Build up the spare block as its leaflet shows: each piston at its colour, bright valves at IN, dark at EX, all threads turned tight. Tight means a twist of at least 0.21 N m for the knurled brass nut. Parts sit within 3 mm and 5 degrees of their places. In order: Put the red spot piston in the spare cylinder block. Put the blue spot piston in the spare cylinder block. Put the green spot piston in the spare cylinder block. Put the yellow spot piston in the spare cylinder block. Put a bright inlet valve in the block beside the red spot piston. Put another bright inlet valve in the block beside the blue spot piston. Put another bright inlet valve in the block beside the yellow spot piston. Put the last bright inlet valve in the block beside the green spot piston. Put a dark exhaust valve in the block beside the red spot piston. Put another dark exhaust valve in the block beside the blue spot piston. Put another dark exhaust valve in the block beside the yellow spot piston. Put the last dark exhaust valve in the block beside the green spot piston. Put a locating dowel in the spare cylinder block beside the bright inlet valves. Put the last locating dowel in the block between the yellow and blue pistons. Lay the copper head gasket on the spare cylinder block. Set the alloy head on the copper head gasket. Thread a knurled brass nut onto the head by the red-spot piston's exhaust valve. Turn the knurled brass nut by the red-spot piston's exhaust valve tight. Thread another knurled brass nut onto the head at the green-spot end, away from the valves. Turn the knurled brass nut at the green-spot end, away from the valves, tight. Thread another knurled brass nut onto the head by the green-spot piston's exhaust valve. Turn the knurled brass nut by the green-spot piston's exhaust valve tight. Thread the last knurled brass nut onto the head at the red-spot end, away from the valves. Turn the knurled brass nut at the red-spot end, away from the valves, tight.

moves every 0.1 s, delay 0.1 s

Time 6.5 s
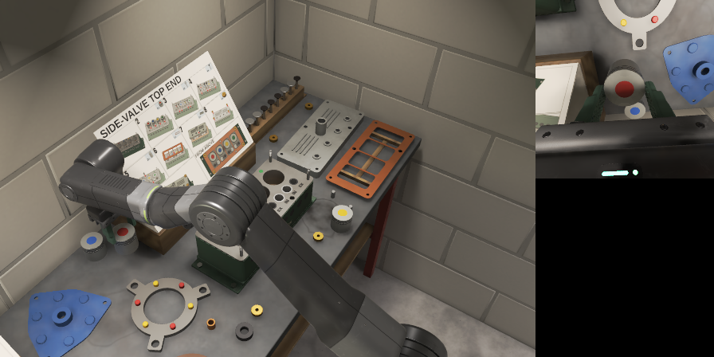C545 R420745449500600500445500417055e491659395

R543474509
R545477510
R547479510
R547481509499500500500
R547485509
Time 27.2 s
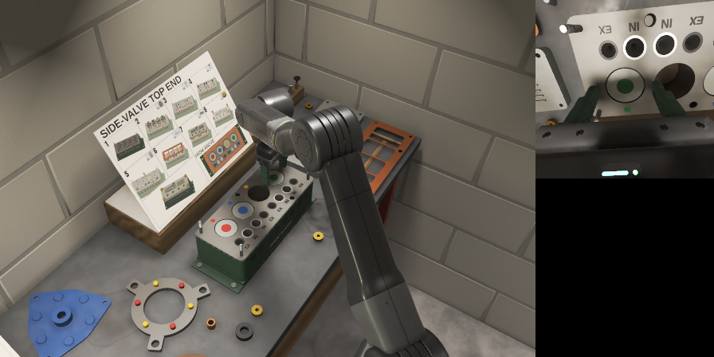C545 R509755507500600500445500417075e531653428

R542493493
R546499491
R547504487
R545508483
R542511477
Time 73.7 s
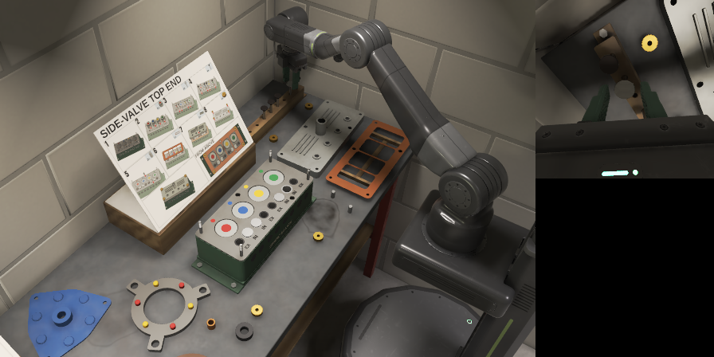C545 R522764623500600500554500416043e565677545

hold
R501499499500500500465
hold
hold
R500491499
R500480498
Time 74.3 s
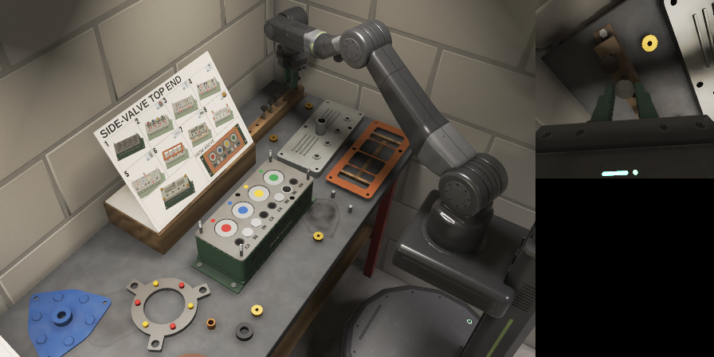C545 R522763623500600499554499416028e565677545

R500472498
R501469497
R500473485
R499479470
R498485457
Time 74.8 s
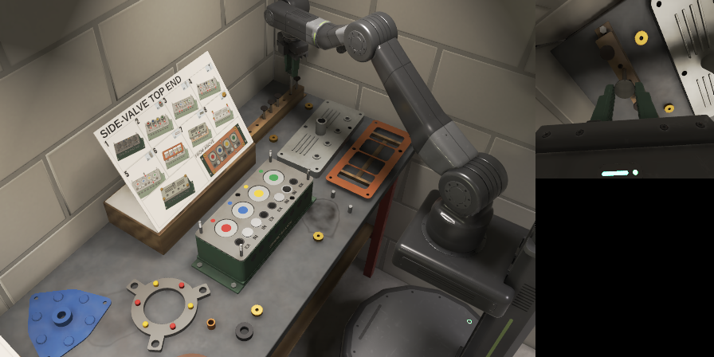C545 R522750619500600500554500416028e567670542

R498489450
R498490446
R498490446
R498490446500500500500
R498491446
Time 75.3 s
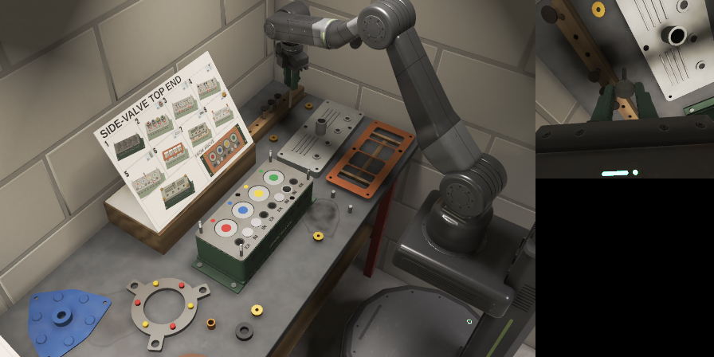C545 R521744591500600500554500416028e570649524

R498491447
R498490447
R498490447
R498490446
R498491447
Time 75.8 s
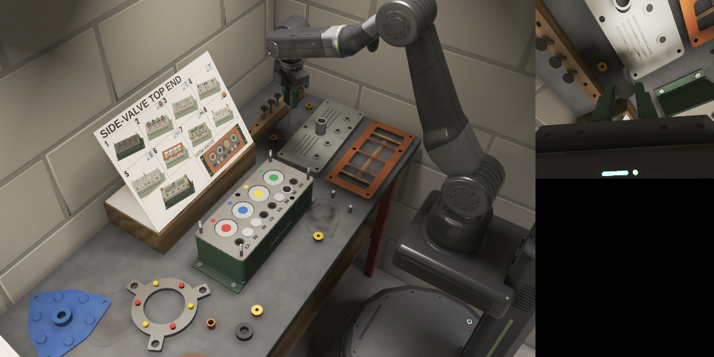C545 R520739562500600500554500416028e576636505

R498491447
R498491447
R498490447
R498490447
R498491447
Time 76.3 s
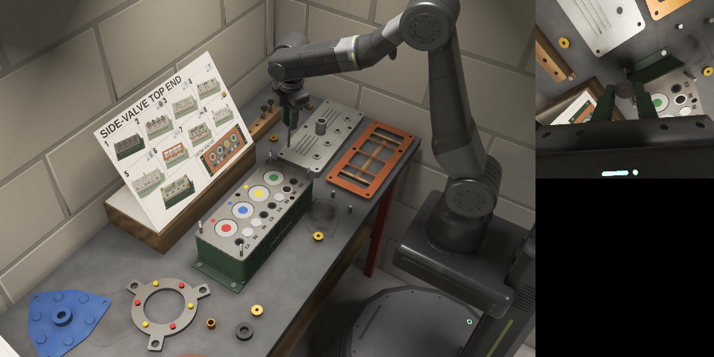C545 R518734532500600500554500416028e583628489

R498492447
R498492447
R498495449
R499500453
R499506466
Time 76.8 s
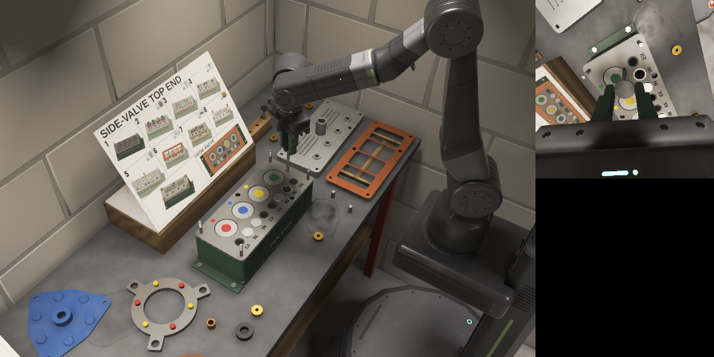C545 R517731504500600501554500416028e590623477

R500511481
R501509492
R501503498
hold
hold
hold
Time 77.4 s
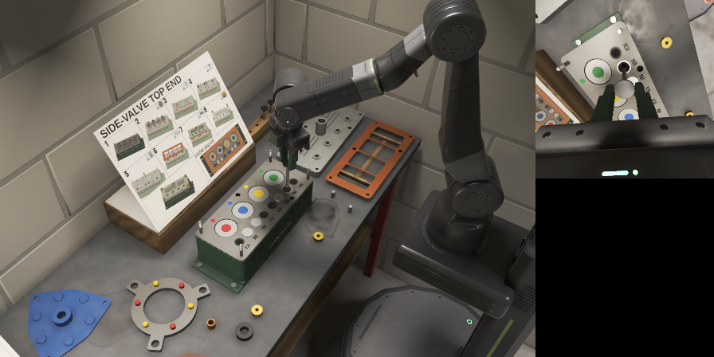C545 R517735496500600500554500416028e589623473

hold
R501500501
R502500502
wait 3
R500507499
R500514499
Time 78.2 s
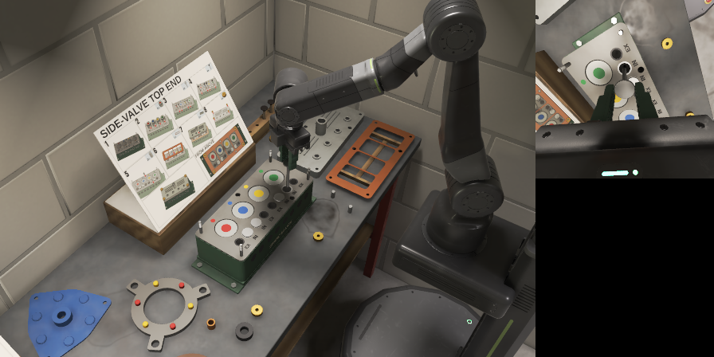C545 R517735496500600500554500416028e589623474

R500520500
R500522500
R501523500
R501523500
R501524500
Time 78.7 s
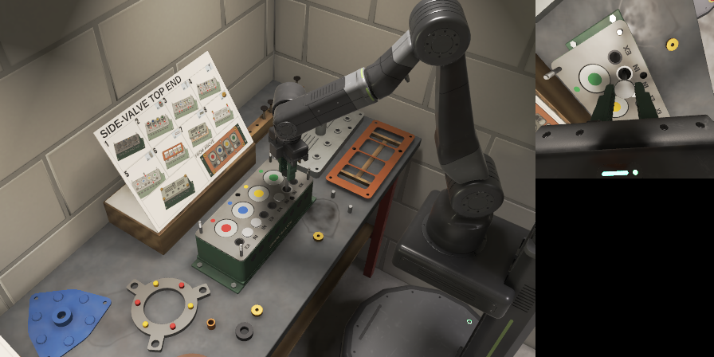C545 R516746496500600500554500416028e582626474

R501523500
R501519500
R501515500
R501508500
hold
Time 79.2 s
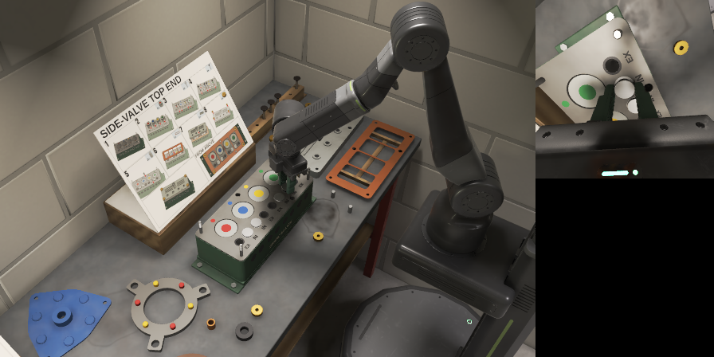C545 R516758496500600500554500416028e575630475

hold
R501499500500500500512
hold
hold
hold
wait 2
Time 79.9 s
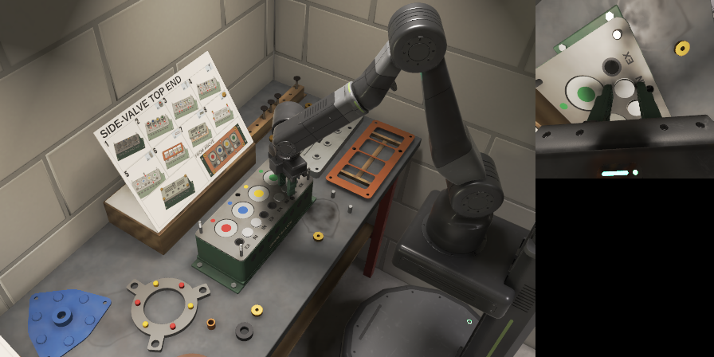C545 R516758496500600500554500416040e574630475

R501498500
R501489501
R501479504
R499471516
R496468529500499501500
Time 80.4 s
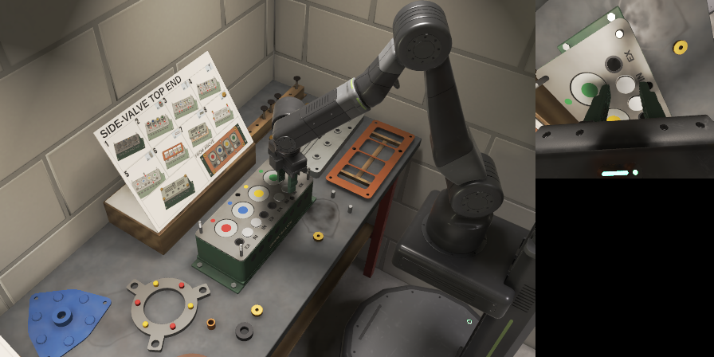C545 R516754497500600500554500416040e577629475

R494475541500498500500
R493484549
R492492553500499500500
R492497553500498500500
R492500553501498500500
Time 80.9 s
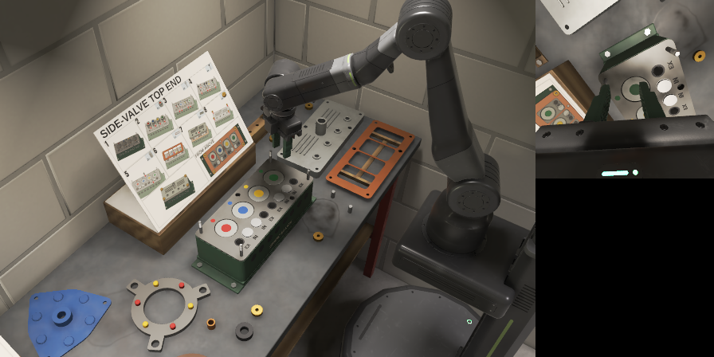C545 R512742520500600499556500417040e578629484

R492502553501498500500
R492504553
R492505553500499500500
R492504553501498501500
R492504553501498501500
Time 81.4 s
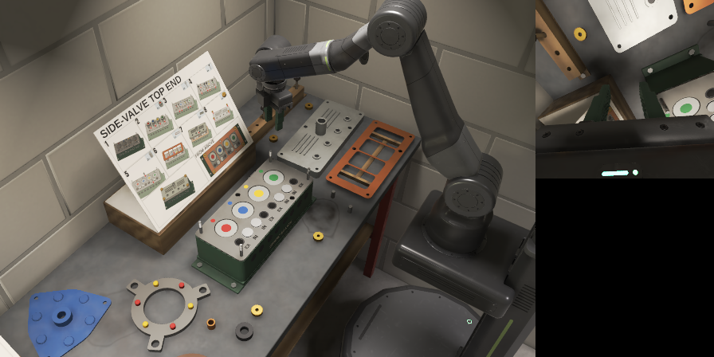C545 R507744549501600499559499419040e569638500

R493506552
R492509552500499500500
R492514551501498500500
R493519547501498500500
R495525535
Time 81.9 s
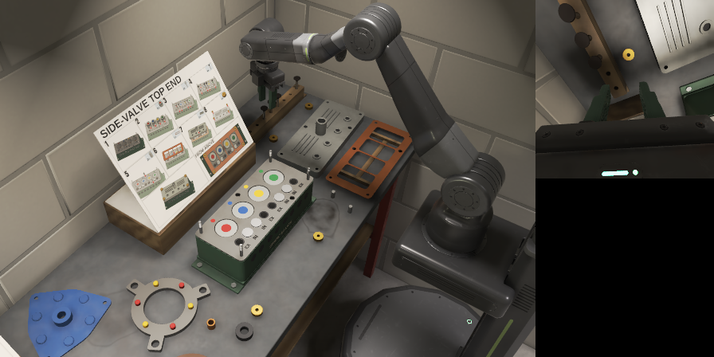C545 R502749579500600500562500421040e561653517

R497529521
R499526509
R500519502
R500510499
hold
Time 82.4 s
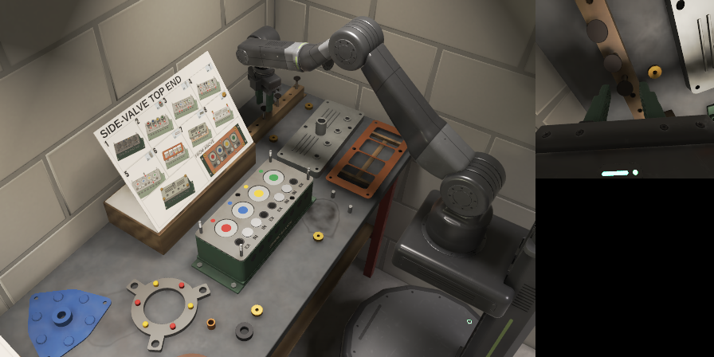C545 R500763590500600500562500422040e555665526

hold
R501499499
R501499499500500500460
hold
hold
hold
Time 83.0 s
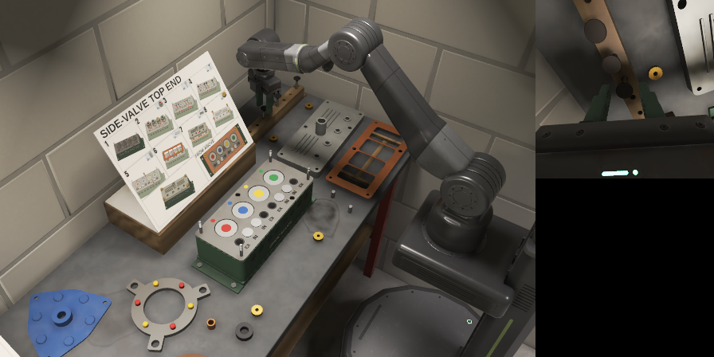C545 R500764590500600500562500422032e555665526

hold
hold
R500497499
R500489499
R501479499
R501471499
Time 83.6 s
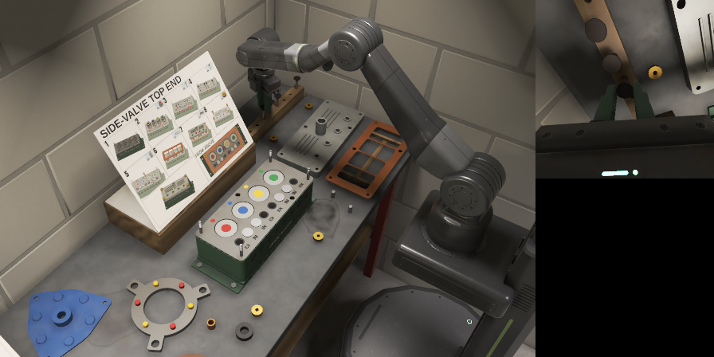C545 R500762590500600500562500422023e556664526

R501467498
R500463490500499500500
R499461479
R497465465500498500500
R496473455500497500500
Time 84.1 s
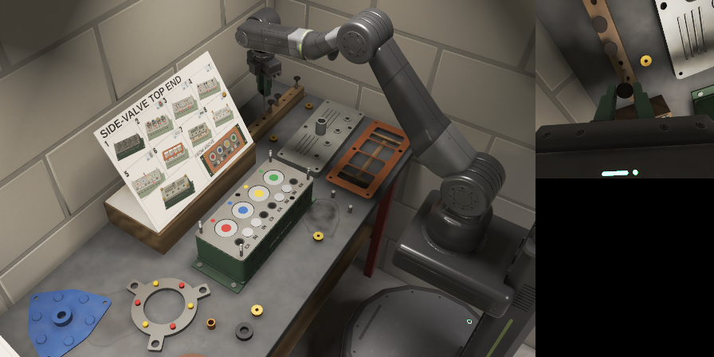C545 R500744585500600500563500422023e560655520

R495482449
R495488447500498500500
R495492446499497500500
R496495445499497500500
R496497446500498500500
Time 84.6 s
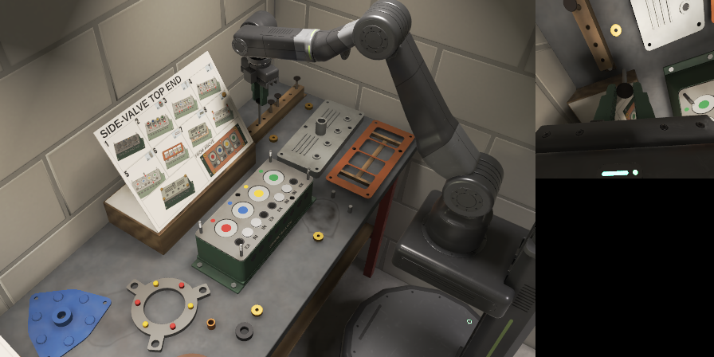C545 R497734558500600500567500425023e565642503

R495498446500498500500
R495498446499498500500
R496498446499497500500
R496498446
R495498446500498500500
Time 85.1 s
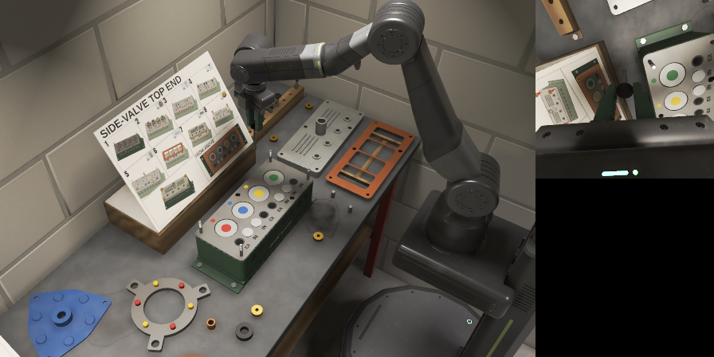C545 R494733528500600500570500429023e569635488

R495498446500497500500
R495498446
R496498446499498500500
R496498447499497500500
R496498447500497500500
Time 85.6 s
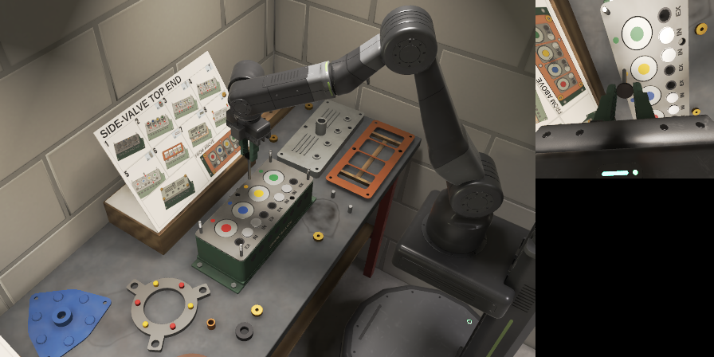C545 R491733498500600500573500432023e571632475

R496499446500498500500
R496498446499498501500
R496498447499497501500
R496499448
R496501452500498500500
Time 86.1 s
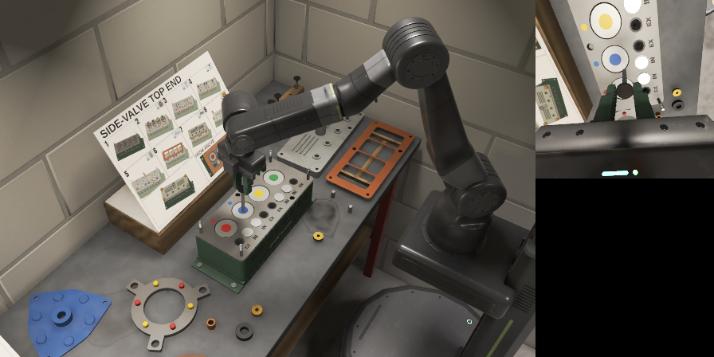C545 R489732468500600500576500435023e572632463

R497504464
R499507478
R500505491499500500500
R501501498
hold
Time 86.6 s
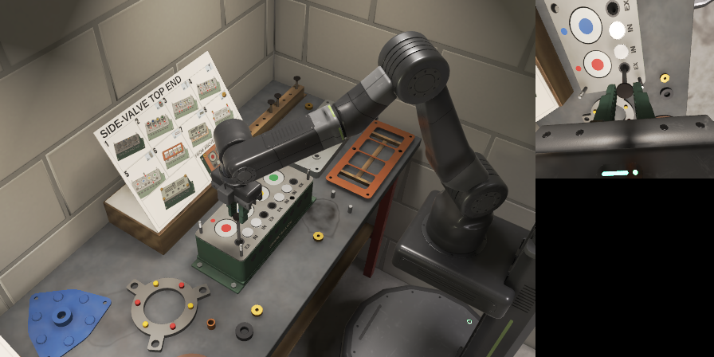C545 R487735451500600500577500437023e570634456

hold
R502506501
R502514502
R501520502
R501522501
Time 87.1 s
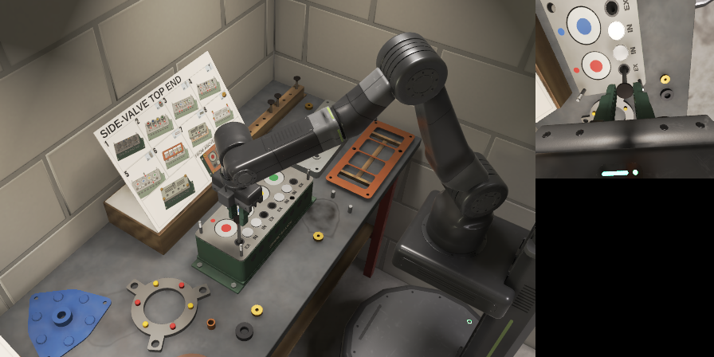C545 R487738451500600500578500437023e568635455

R501523500
R501523500
R501523500
R501522500
R502519501
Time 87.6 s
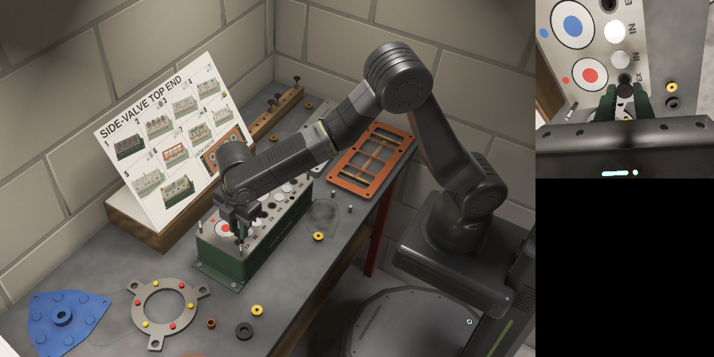C545 R487751451500600500578500437023e563639454

R502515501
R501508500
R501502500
hold
hold
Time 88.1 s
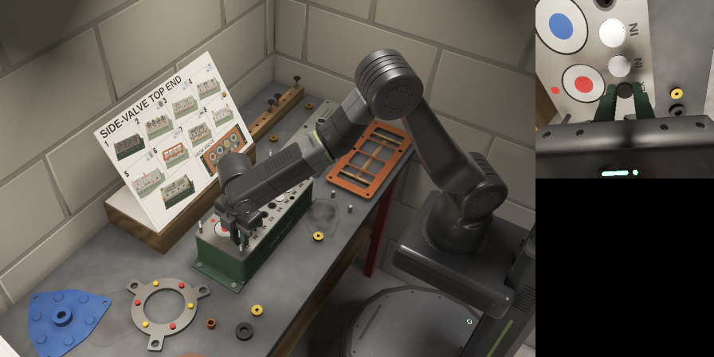C545 R487758451500600500578500437023e559641453

hold
R501499500500500500515
hold
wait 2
R502497501
R502490503
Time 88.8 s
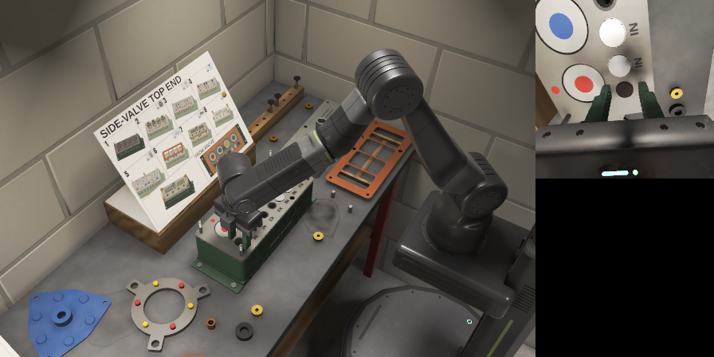C545 R487758451500600500578500437038e559642453

R502483508
R504480523
R506481538
R508485547
R508489550
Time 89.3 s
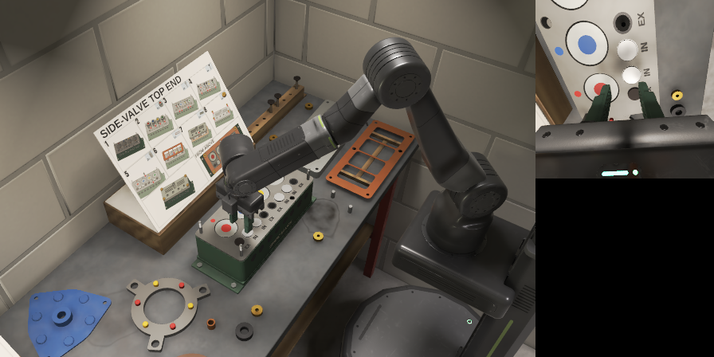C545 R488750461500600500578500437038e564637459

R508493552
R508493553
R508493552
R508493552
R508493552
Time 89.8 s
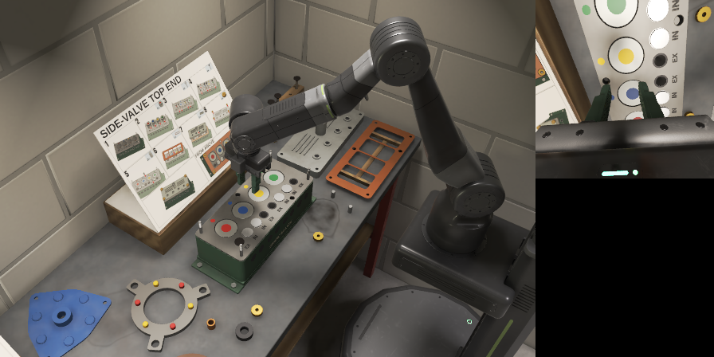C545 R492746489500600500578500437038e566635472

R509493552
R509494552
R508494552
R508493552
R508493552
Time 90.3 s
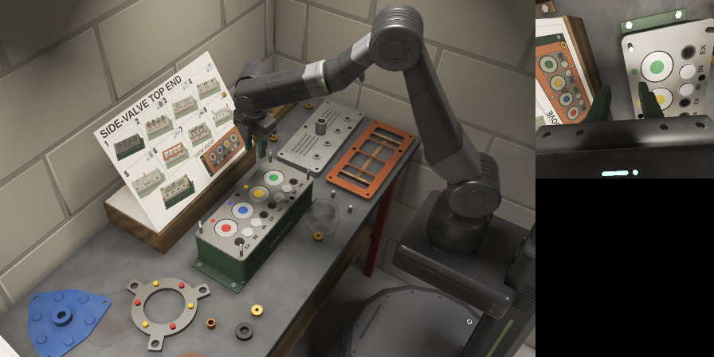C545 R496743518500600500578500437038e567636485

R508493552
R508493552
R508494552
R508493552
R508494551
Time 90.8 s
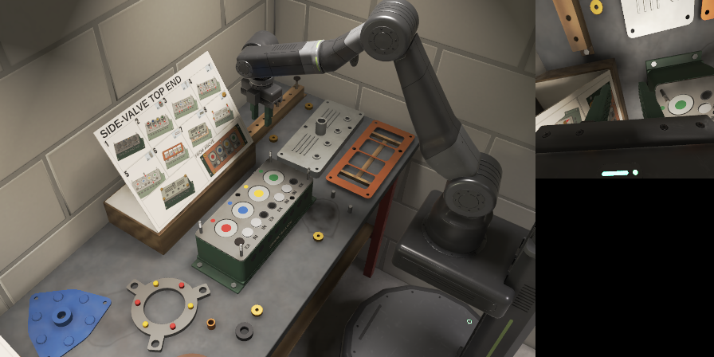C545 R499739548500600500578500437038e566639498

R508495551
R508498552
R508501552
R508508550
R507515548
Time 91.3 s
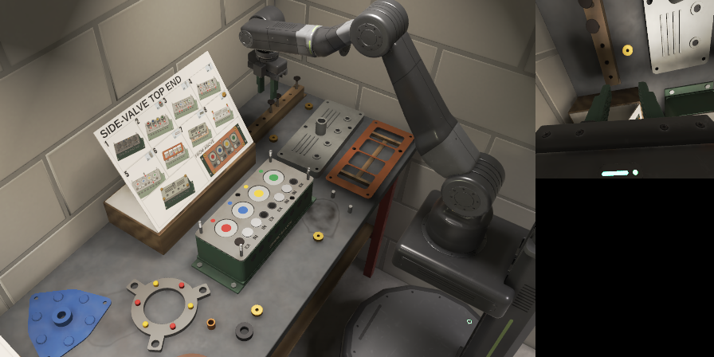C545 R503738577500600499578500437038e564648514

R506525542
R505534533
R503539520
R502538509
R501529503
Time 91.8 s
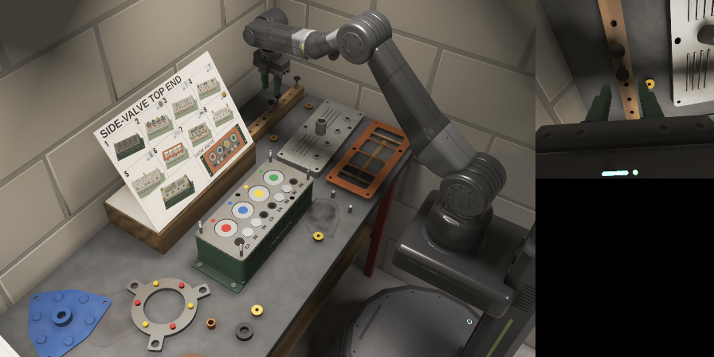C545 R506754597500600499578499437038e560663529

R501520500
R501510498
hold
hold
hold
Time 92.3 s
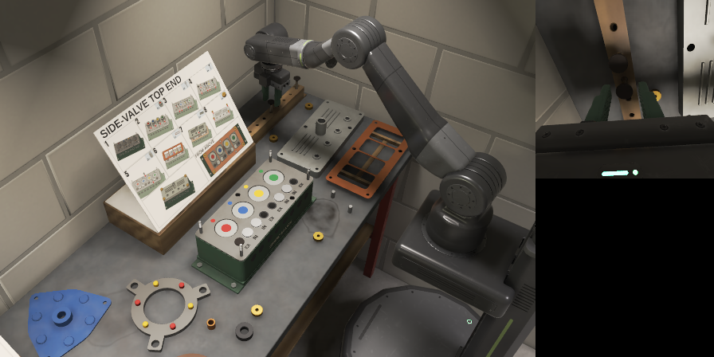C545 R506764598500600500578500437038e558667531

hold
hold
R500499499
hold
R500499498
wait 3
R500499499500500500463
hold
hold
